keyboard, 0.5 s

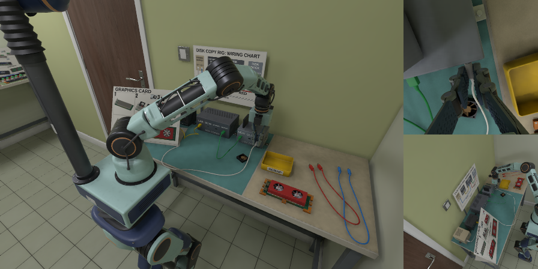R 269 618 846, 1 100 1, 86 0 -51, 10. Base. Camera 1527, -1 56 83, 100 2 0

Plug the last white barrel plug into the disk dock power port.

> d9 f1 w14 x10
